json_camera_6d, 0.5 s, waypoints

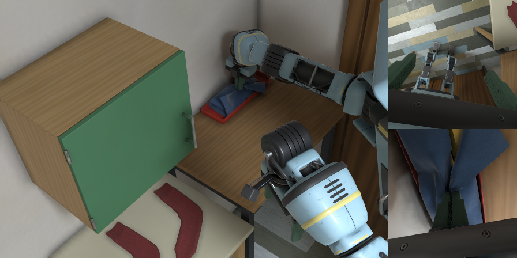R 176 -166 1902, 1 66 75, 76 48 -44, 3. L 185 178 1028, 9 72 69, -34 -63 70, 110. Base. Camera 1266, -8 -72 -69
{"right": {"position": [0.176, -0.166, 1.902], "rotation": [0.653, -0.569, 0.500, 0.757, 0.484, -0.438], "gripper": 0.003}, "left": {"position": [0.185, 0.178, 1.028], "rotation": [-0.937, 0.295, -0.185, -0.337, -0.632, 0.698], "gripper": 0.110}, "base": [0.000, 0.000, 0.000]}

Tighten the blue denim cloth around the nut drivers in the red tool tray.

{"right": {"position": [0.168, -0.170, 1.910], "rotation": [0.653, -0.572, 0.496, 0.757, 0.526, -0.388], "gripper": 0.000}, "left": {"position": [0.185, 0.178, 1.028], "rotation": [-0.937, 0.295, -0.185, -0.337, -0.632, 0.698], "gripper": 0.110}, "base": [0.000, 0.000, 0.000]}
